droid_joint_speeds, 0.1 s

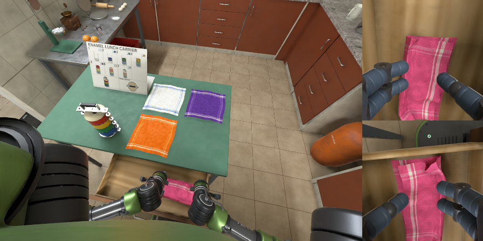R joints -74 -32 127 -38 -84 -106, 200 -49 833, 0 0 -100, -100 0 0, 33, tips 0 -25 146, 12 25 147, -12 24 147. L joints -59 -45 132 -36 -68 -113, 201 135 833, 0 0 -100, 100 0 0, 33, tips 0 25 146, 12 -24 146, -12 -24 147. Torso joints 661. Base. Camera 98 15 1653, 52 11 -85, 21 -98 0

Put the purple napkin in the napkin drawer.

[0.01, 0.01, 0.02, 0.00, -0.02, -0.03, 0.74, 0.000, 0.000, 0.000, 0.000, 0.000, 0.000, 0.000, 0.000, 0.000, 0.04, 0.01, 0.03, 0.02, -0.01, -0.06, 0.74, 0.000, 0.000, 0.000, 0.000, 0.000, 0.000, 0.000, 0.000, 0.000, 0.000, 0.000, 0.000, 0.00]
